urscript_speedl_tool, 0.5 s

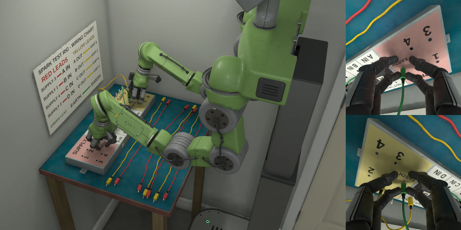R -158 1025 1337, -29 96 -3, 20 3 -98, 18, tips 18 -17 146, 18 17 146, -18 11 144, -18 -11 144. L -268 1024 1048, -18 96 23, -80 0 -60, 19, tips 18 17 146, 18 -17 146, -18 -11 145, -18 11 144. Base. Camera 1092, 1 64 77, 100 -2 0

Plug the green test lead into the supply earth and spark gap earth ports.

speedl(in_tool([0.005, 0.000, 0.007, 0.02, 0.04, -0.01]), a=5) # right
rq_move(217) # right
set_thumb([0.000, 0.000, 0.000]) # right
set_index([0.000, 0.000, 0.000]) # right
set_middle([0.000, 0.000, 0.000]) # right
set_ring([0.000, 0.000, 0.000]) # right
speedl(in_tool([0.006, 0.000, 0.007, 0.00, 0.04, 0.00]), a=5) # left
rq_move(217) # left
set_thumb([0.000, 0.000, 0.000]) # left
set_index([0.000, 0.000, 0.000]) # left
set_middle([0.000, 0.000, 0.000]) # left
set_ring([0.000, 0.000, 0.000]) # left
set_base([0.000, 0.000, 0.000])
